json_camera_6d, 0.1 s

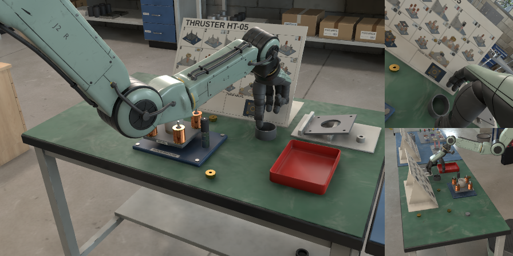R 207 -39 1096, 4 88 47, 50 -43 75, 82, tips 19 6 149, 31 107 150, 9 106 149, -13 48 80. Base. Camera 565, -5 -88 -47
{"arm": {"position": [0.207, -0.039, 1.096], "rotation": [-0.863, -0.205, 0.462, 0.504, -0.426, 0.752], "gripper": 0.082, "thumb": [0.019, 0.006, 0.149], "index": [0.031, 0.107, 0.150], "middle": [0.009, 0.106, 0.149], "ring": [-0.013, 0.048, 0.080]}, "base": [0.000, 0.000, 0.000]}

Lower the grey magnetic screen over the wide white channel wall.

{"arm": {"position": [0.206, -0.032, 1.100], "rotation": [-0.862, -0.200, 0.466, 0.504, -0.433, 0.747], "gripper": 0.081, "thumb": [0.019, 0.006, 0.149], "index": [0.031, 0.107, 0.150], "middle": [0.009, 0.106, 0.150], "ring": [-0.013, 0.048, 0.080]}, "base": [0.000, 0.000, 0.000]}
